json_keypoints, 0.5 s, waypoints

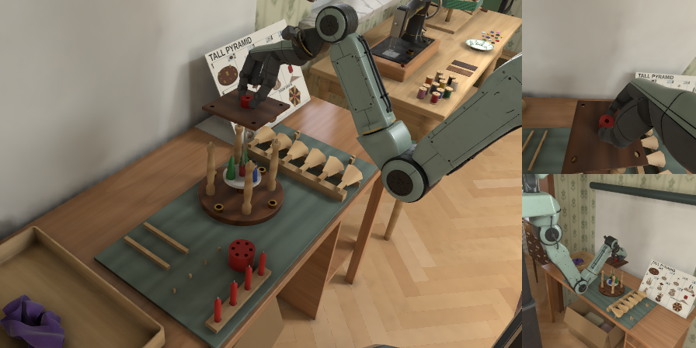R 635 65 301, 10 45 -89, 96 -27 -3, 14, tips 20 32 148, 21 78 150, 8 54 76, -13 52 67. Base. Camera 30 777 821, 48 -62 -62, -75 -66 8
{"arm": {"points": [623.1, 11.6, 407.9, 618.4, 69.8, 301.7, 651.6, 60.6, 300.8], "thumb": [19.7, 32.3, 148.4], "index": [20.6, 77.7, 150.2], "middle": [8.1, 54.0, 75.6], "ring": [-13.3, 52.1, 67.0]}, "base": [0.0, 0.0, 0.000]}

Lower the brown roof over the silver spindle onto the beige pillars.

{"arm": {"points": [622.2, 11.7, 398.5, 624.2, 68.0, 292.0, 644.0, 62.6, 291.5], "thumb": [20.8, 47.8, 144.5], "index": [22.5, 63.2, 146.3], "middle": [8.0, 53.7, 76.3], "ring": [-13.3, 52.1, 66.9]}, "base": [0.1, 0.0, 0.000]}
